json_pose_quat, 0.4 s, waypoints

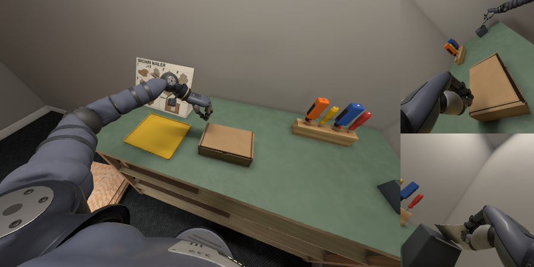R 442 -718 993, 92 -17 -36, 36 -7 93, 0, tips 16 42 123, 22 53 125, 4 52 125, -12 48 121, -27 50 110. L 580 162 1045, 7 -20 -98, -29 93 -21, 0, tips 14 -46 123, 22 -53 125, 4 -51 124, -13 -51 122, -27 -53 109. Base. Head 19 49. Camera 124 26 1474, 62 22 -75, 33 -94 0
{"right": {"position": [0.442, -0.718, 0.993], "rotation": [0.432, 0.635, 0.527, 0.363], "gripper": 0.000, "thumb": [0.016, 0.042, 0.123], "index": [0.022, 0.053, 0.125], "middle": [0.004, 0.052, 0.125], "ring": [-0.012, 0.048, 0.121], "little": [-0.027, 0.050, 0.110]}, "left": {"position": [0.580, 0.162, 1.045], "rotation": [0.017, -0.150, 0.983, -0.104], "gripper": 0.000, "thumb": [0.014, -0.046, 0.123], "index": [0.022, -0.053, 0.125], "middle": [0.004, -0.051, 0.124], "ring": [-0.013, -0.051, 0.122], "little": [-0.027, -0.053, 0.109]}, "base": [0.000, 0.000, 0.000], "head": [0.335, 0.849]}

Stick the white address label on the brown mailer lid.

{"right": {"position": [0.442, -0.704, 1.022], "rotation": [0.420, 0.639, 0.535, 0.359], "thumb": [0.017, 0.058, 0.117], "index": [0.020, 0.042, 0.121], "middle": [0.005, 0.046, 0.123]}, "left": {"position": [0.580, 0.161, 1.045], "thumb": [0.017, -0.063, 0.115], "index": [0.020, -0.041, 0.120], "middle": [0.005, -0.046, 0.122]}, "head": [0.334, 0.849]}
